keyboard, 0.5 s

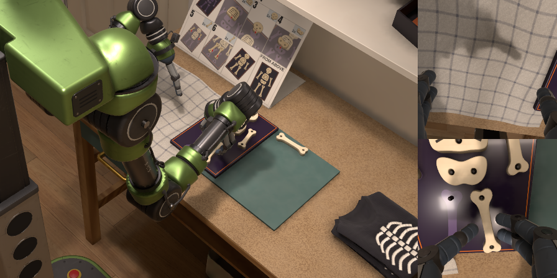R 121 1395 1265, 0 100 0, 76 0 -65, 23, tips 0 -20 145, 12 19 147, -12 20 147. L -49 1335 1460, 0 100 0, 78 0 -62, 126, tips 0 75 145, 12 -74 147, -12 -74 147. Base. Camera 2248, 5 73 68, 100 -7 0

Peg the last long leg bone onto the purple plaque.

R> d61 r8 w13 e22
